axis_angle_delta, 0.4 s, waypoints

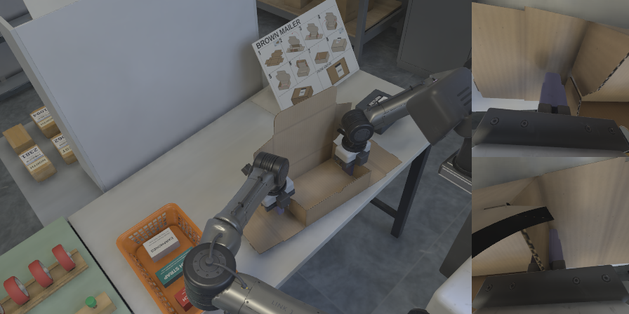R 520 -183 797, 1 5 -100, -6 -100 -5, 3. L 536 94 835, 0 -7 -100, -7 -100 7, 0. Base. Camera 16 497 1743, 60 -35 -72, -60 -79 -12

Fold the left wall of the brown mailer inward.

right position: -0.1 0.2 -0.7; rotation: 0.60 0.80 0.06 0.6; gripper: 0.0
left position: 0.6 10.6 0.2; rotation: 0.26 0.87 -0.42 0.1; gripper: 0.1
base: 0.0 0.0 0.0
